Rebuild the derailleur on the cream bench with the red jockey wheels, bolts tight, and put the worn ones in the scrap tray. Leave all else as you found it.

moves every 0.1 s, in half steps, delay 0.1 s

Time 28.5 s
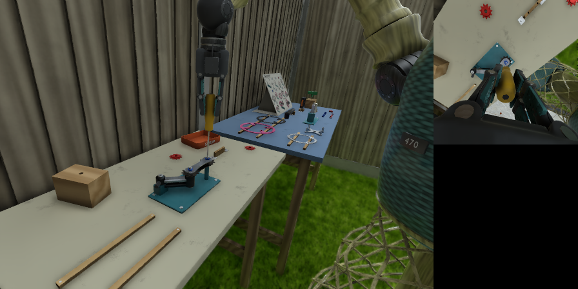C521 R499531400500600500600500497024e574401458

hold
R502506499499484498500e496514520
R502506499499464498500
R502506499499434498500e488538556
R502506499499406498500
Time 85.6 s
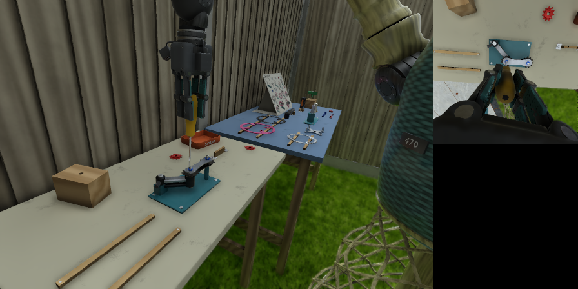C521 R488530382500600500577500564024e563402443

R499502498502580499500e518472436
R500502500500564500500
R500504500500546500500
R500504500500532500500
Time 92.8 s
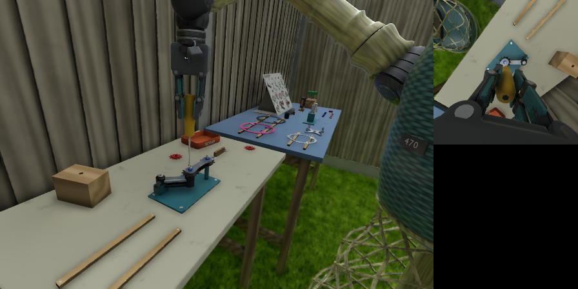C521 R487529382500600500402500519024e551432476

R501500498500608500500e518452463
R501500498500608500500
R502502499500606500500e520450456
R502500499501606502500e520450454
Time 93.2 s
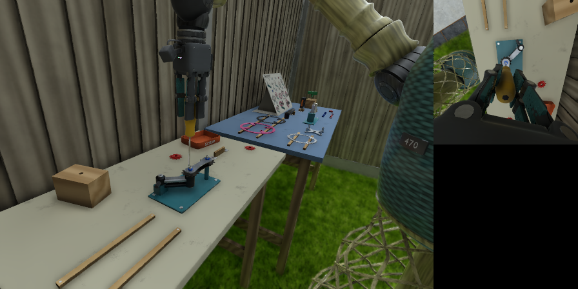C521 R487529382500600500448500585024e555422467

R502500499500606500500
R499500498500606500500e523448439
R499502498502606499500
R501500498502606499500e524450428
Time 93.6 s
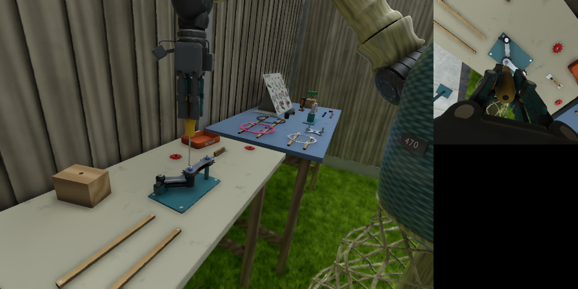C521 R487530382500600500527500596024e559410456

R501500498500606500500
R502502499500602500500e525456425
R500502500500596500500
R500502500501580502500e520470435
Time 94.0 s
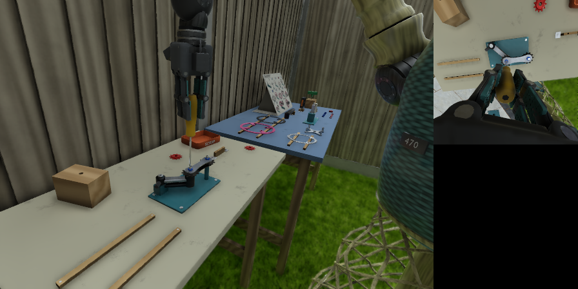C521 R488530382501600500588500548024e564400439

R502502499501562502500
R502504499500546500500
R500504500502532499500
R499506498500518500500
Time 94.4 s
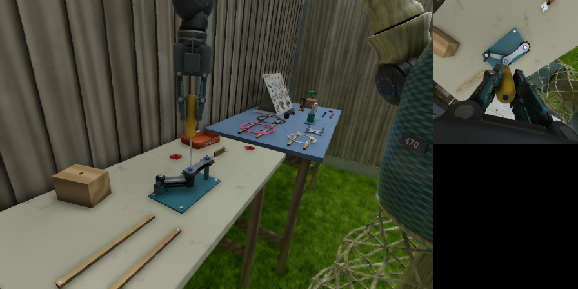C521 R488530382500600500600500506024e567395427

R500510500500508500500
R500512500
hold
hold
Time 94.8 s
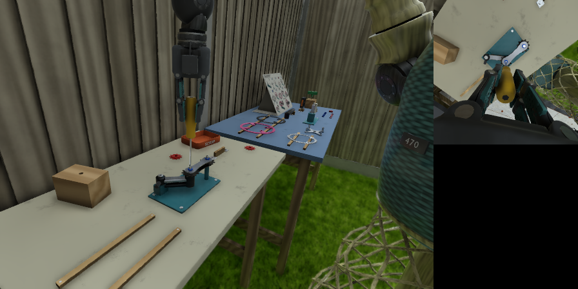C521 R487531382500600500600500500024e567395423

hold
R502506499500482500500e495508526
R502506499500462500500
R502506499498434499500
